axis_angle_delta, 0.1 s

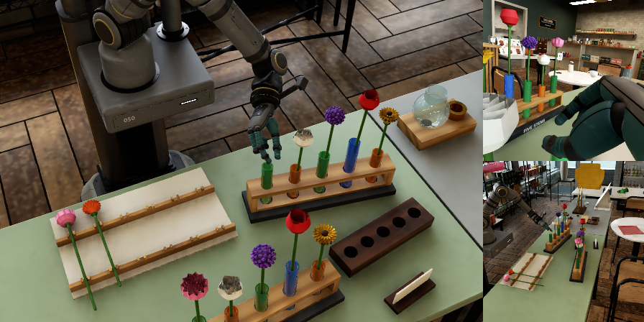R 512 183 170, 75 4 -66, 35 -87 34, 8, tips 13 25 104, 13 54 105, 5 37 62. Base. Camera 1240 -207 1102, -60 26 -75, 40 92 0

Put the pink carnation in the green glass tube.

position: 0.5 -2.6 0.1; rotation: -0.70 0.09 0.71 12.7; gripper: 0.8; thumb: 0.0 0.0 0.0; index: 0.0 -0.1 0.0; middle: 0.0 0.0 0.0
